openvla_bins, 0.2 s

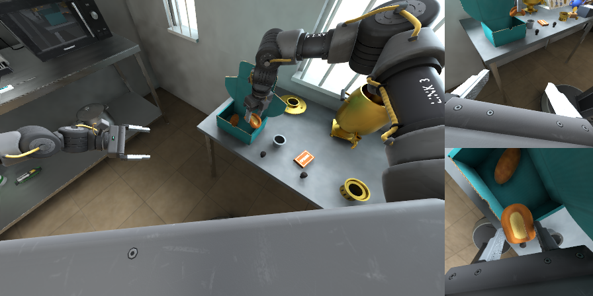R 142 -143 674, -1 53 85, 85 -44 29, 56. L -305 -19 595, 84 4 54, 19 91 -36, 110. Base. Camera 1428, 0 -53 -84

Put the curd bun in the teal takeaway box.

119 116 145 128 128 127 130 128 128 128 128 128 128 255 128 128 128
